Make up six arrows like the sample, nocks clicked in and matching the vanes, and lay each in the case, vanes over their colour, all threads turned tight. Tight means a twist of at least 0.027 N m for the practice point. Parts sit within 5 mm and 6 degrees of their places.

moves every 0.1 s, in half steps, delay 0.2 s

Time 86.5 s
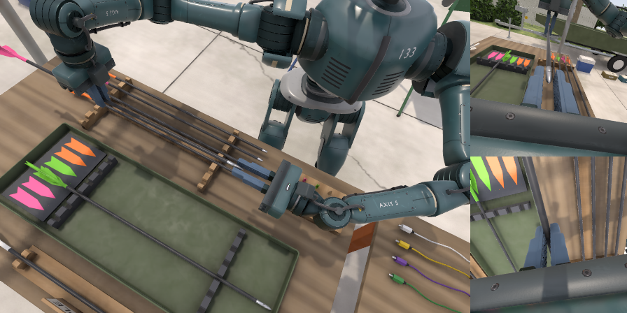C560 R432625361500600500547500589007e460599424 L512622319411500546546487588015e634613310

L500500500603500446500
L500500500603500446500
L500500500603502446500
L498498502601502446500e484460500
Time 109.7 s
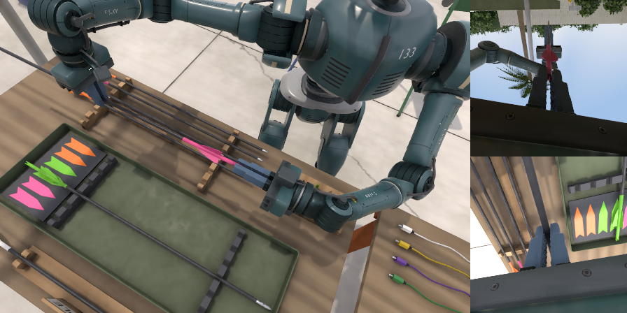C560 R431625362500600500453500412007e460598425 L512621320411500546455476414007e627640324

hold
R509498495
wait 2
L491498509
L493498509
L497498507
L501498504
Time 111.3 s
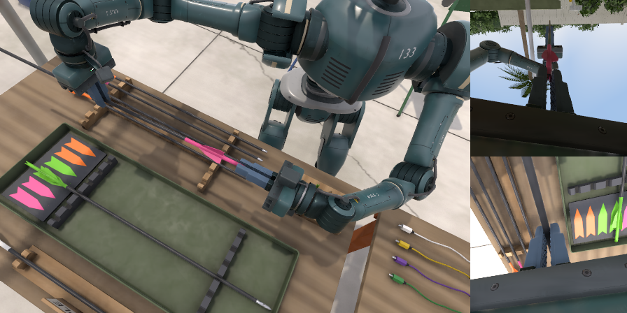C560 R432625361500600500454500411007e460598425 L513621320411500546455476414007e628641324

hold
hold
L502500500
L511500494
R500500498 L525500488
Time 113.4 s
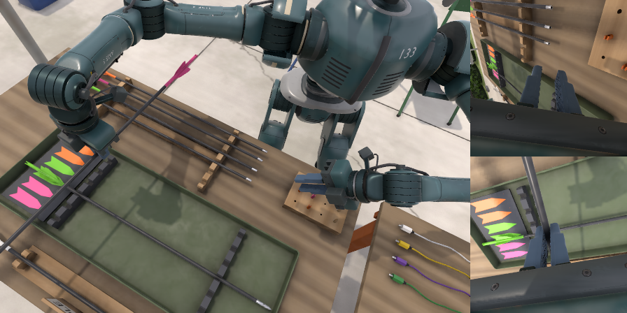C560 R437632327493600504589508456007e458591397 L555643320438572531560569460020e664606309

R511514424498426502500 L556534508520424446500
R510514422498426502500 L556532508515422449500
R512514419499428504500 L554532510511420450500
R512514419497428505500 L554532508505416453500
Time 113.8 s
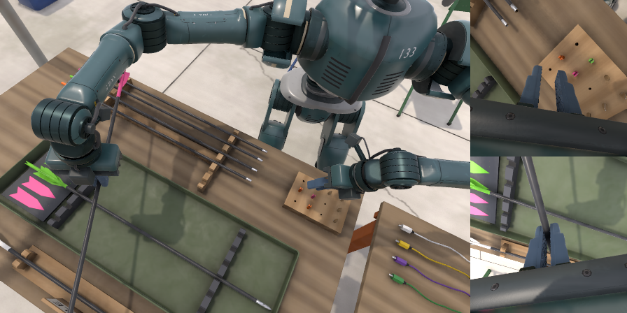C560 R439635311490599499599510512007e460590384 L567651322461590519592537515020e664594308

R512516419497428505500 L554530506498418460500
R512518419496428503500 L552526508495424464500
R511528427496436503500 L539520506494440473500
R509542442496450503500 L523512503495460483500e480482501
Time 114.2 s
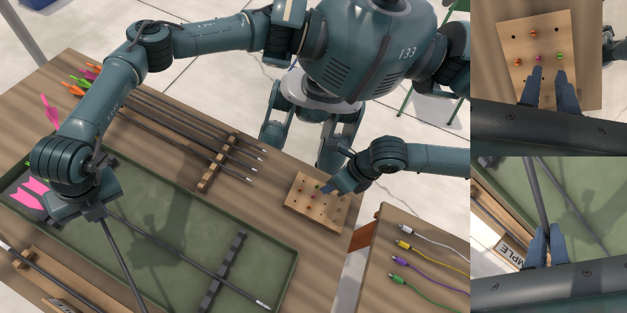C560 R442638293490599492577513563007e466591369 L580658324486599506572506569020e659586308

R505566467498470502500 L510506502497482492500
R502584486500486502500e511532480
R499584496e507532491 L500500500500500500500
R500574500e504528497
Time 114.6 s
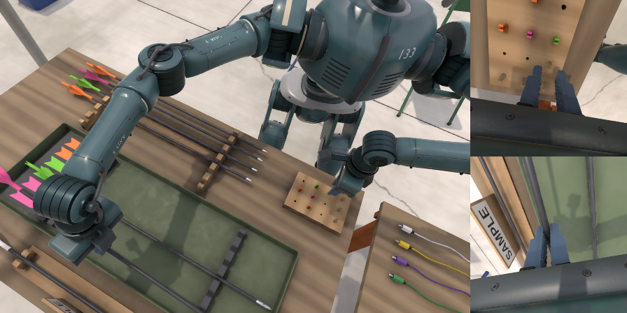C560 R444648280493599487548515587007e473595358 L586662325500600500547500588020e655582308

R500552500
R500528500
R500510500
hold
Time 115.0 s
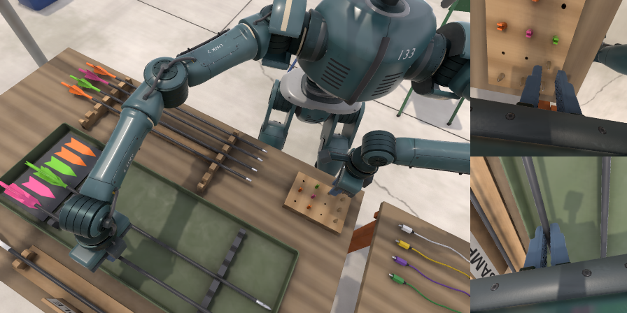C560 R444665279493599487546515587007e474601356 L586662325500600500546500589020e655583308

hold
R500504500500500498500
R498510500
R498518498
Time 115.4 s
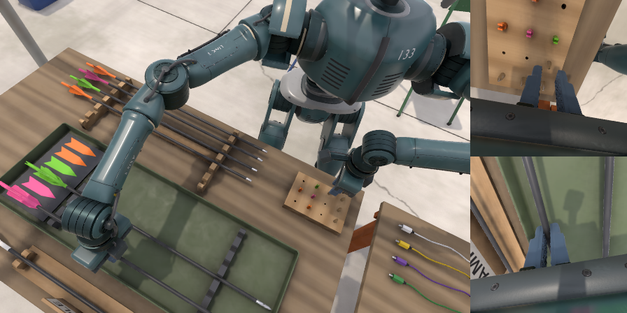C560 R444666279493599487546515587007e474602356 L586662325500600500547500588020e655583308

R500524498498500498500
R500524498
R498518500
R500514500
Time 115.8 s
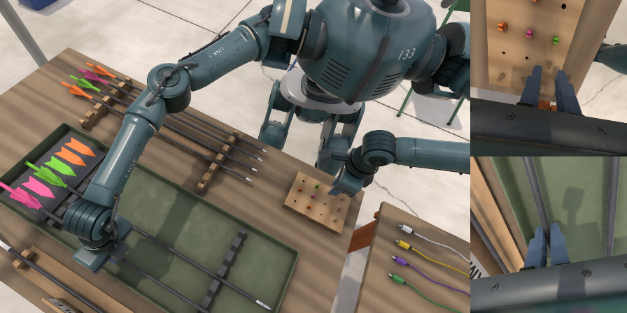C560 R444670279494599486546515587007e475604355 L586662325500600500547500588020e655583308

R500510500
hold
hold
hold
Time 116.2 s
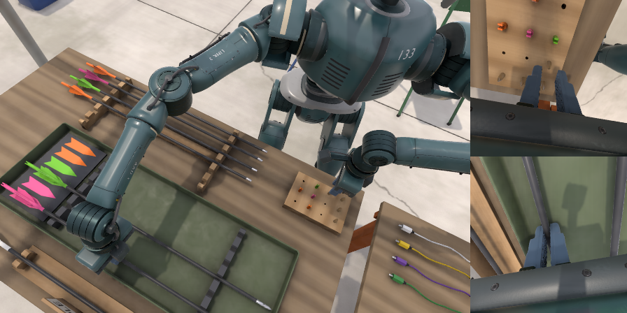C560 R443673279494599486547515587007e476606355 L586662325500600500547500588020e655583308

R500500500500500500515
hold
hold
R502500500500500498500
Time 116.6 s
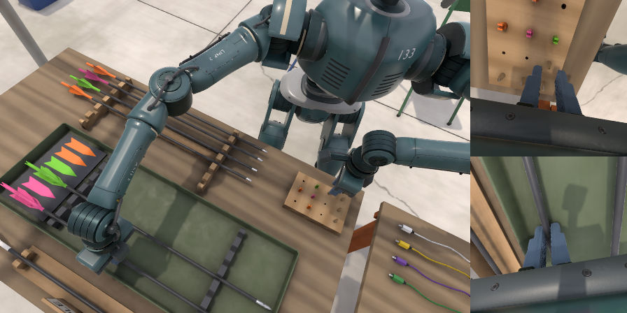C560 R443673279493599486547515587013e476606354 L586662325500600500547500588020e655583308

R500492500
R500480502
R503462510
R503444520
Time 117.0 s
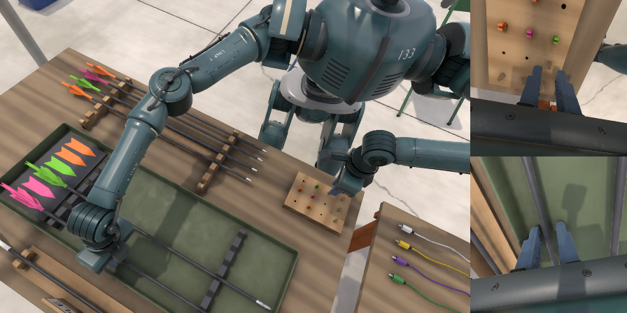C560 R443673279494599486547515587022e476605354 L586662325500600500547500588020e655583308

R504446540502500500500
R507464572504500497500
R507482598506500497500
R505494615506500497500
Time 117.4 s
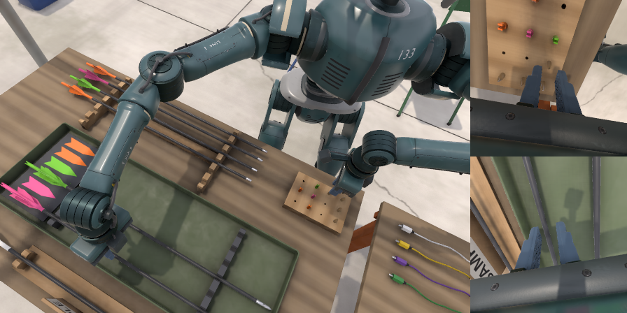C560 R444662284494599487547515587022e470600362 L586662325500600500547500588020e655583308

R506500622506500497500
R507502626508500497500
R507504626507498495500
R507504624507500495500
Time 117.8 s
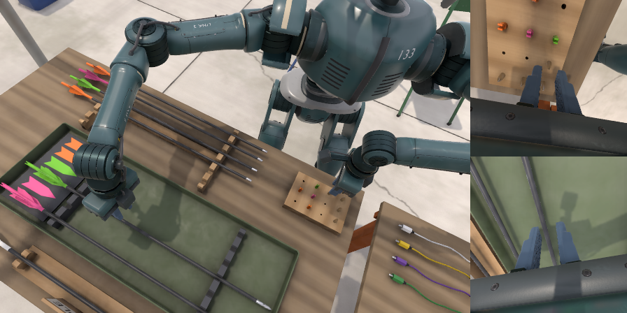C560 R446660308495599490547511588022e459598387 L586662325500600500547500588020e655583308

R507502624506500497500
R507502624506500497500
R507504624507500495500
R507504624507500495500
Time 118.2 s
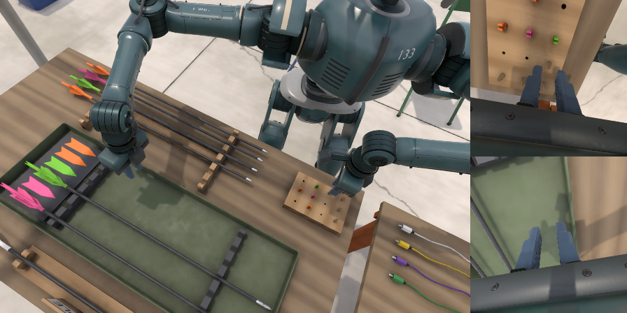C560 R447660336497600494547507588022e458598413 L586662325500600500547500588020e655583308

R506508616506500497500e535496596
R505514600504500497500e535500582
R503516574504500497500e529500558
R501516548
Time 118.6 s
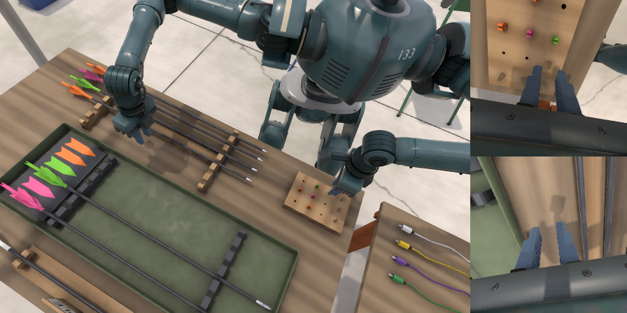C560 R448661363499600498547502588022e464596436 L586662325500600500547500588020e655583308

R502512526
R500506510
hold
R500500500
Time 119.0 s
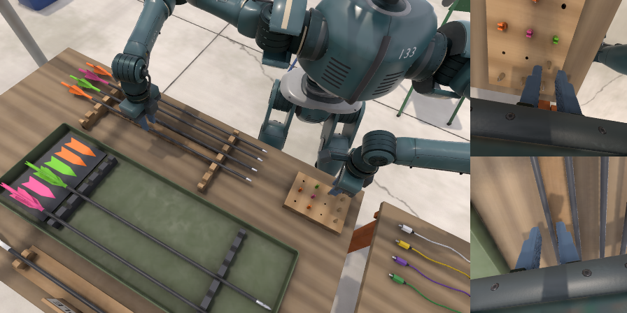C560 R449664374500600500547500588022e469596445 L586662325500600500547500588020e655582308

hold
R500504500 L500502500
R500512500 L498508500
R500524498500500502500 L498516500
R500536500 L500524500
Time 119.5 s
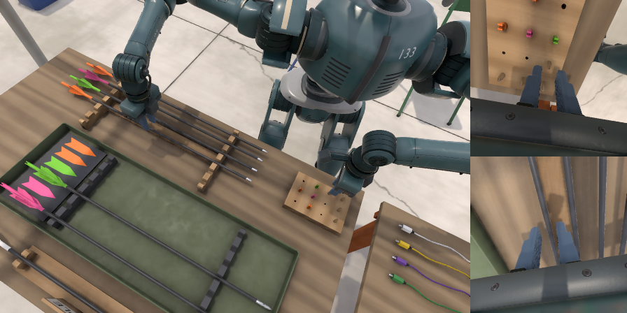C560 R449665375500600500547500588022e469596445 L586662325500600500547500588020e655582308

R500534500 L500528502
R500524500 L500528502
R500514500 L500522500
L500514500
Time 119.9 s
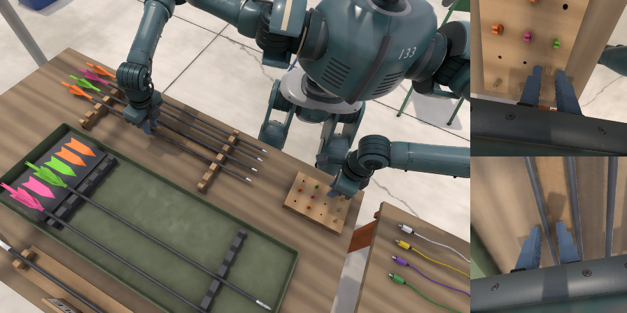C560 R449671375500600500547500588022e469595444 L586667325500600500547500588020e654585308

L500508500
hold
hold
R500500500500500500478 L500500500500500500480
